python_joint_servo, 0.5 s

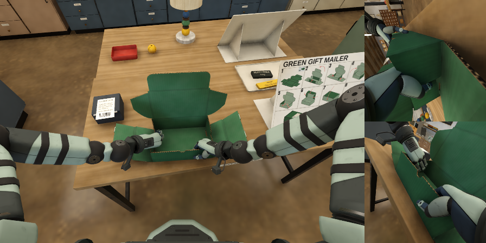R joints 106 29 22 118 -19 20 -58, 412 -60 25, -11 35 -93, 82 56 11, 0, tips 24 42 100, 18 49 105, 3 42 102, -10 40 100. L joints 91 45 41 115 -17 26 -158, 498 114 31, 75 6 -66, -5 100 3, 0, tips 15 -39 101, 17 -48 105, 4 -47 104, -11 -44 102. Torso joints 718. Base. Head 0 54. Camera 125 -1 662, 58 0 -81, 0 -100 0
right.servo_j([1.848, 0.500, 0.380, 2.067, -0.338, 0.352, -1.016])
right.gripper.move(0.000)
right.move_thumb(0.024, 0.042, 0.100)
right.move_index(0.018, 0.049, 0.105)
right.move_middle(0.003, 0.042, 0.102)
right.move_ring(-0.010, 0.040, 0.100)
left.servo_j([1.588, 0.785, 0.720, 2.000, -0.291, 0.461, -2.755])
left.gripper.move(0.000)
left.move_thumb(0.015, -0.039, 0.101)
left.move_index(0.017, -0.048, 0.105)
left.move_middle(0.004, -0.047, 0.104)
left.move_ring(-0.011, -0.044, 0.102)
torso.move(0.718)
base.move(0.000, 0.000, 0.000)
head.move(0.000, 0.947)

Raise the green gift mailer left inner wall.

right.servo_j([1.855, 0.497, 0.381, 2.069, -0.326, 0.352, -1.002])
right.move_thumb(0.022, 0.051, 0.096)
right.move_index(0.017, 0.041, 0.102)
right.move_middle(0.004, 0.041, 0.101)
left.servo_j([1.551, 0.786, 0.710, 1.985, -0.347, 0.468, -2.815])
left.gripper.move(0.001)
left.move_thumb(0.017, -0.063, 0.086)
left.move_index(0.016, -0.028, 0.095)
left.move_middle(0.004, -0.040, 0.100)
left.move_ring(-0.009, -0.038, 0.099)
torso.move(0.717)
